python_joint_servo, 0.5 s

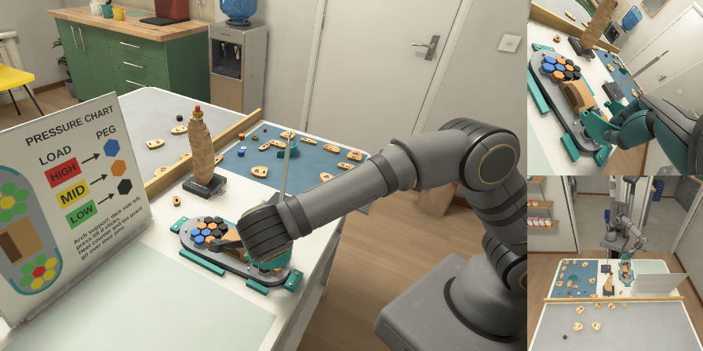R joints -48 36 21 81 -48 91 127, 360 334 102, 4 -8 -100, 66 -75 9, 0, tips 12 31 104, 17 43 106, 4 45 105. Torso joints 514. Base. Camera 35 621 596, 64 -51 -58, -58 -81 7
arm.servo_j([-0.835, 0.628, 0.373, 1.411, -0.844, 1.586, 2.215])
arm.gripper.move(0.000)
arm.move_thumb(0.012, 0.031, 0.104)
arm.move_index(0.017, 0.043, 0.106)
arm.move_middle(0.004, 0.045, 0.105)
torso.move(0.514)
base.move(0.000, 0.000, 0.000)

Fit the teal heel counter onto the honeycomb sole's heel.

arm.servo_j([-0.838, 0.635, 0.372, 1.418, -0.843, 1.576, 2.226])
arm.move_thumb(0.015, 0.045, 0.098)
arm.move_index(0.016, 0.034, 0.103)
arm.move_middle(0.004, 0.040, 0.102)
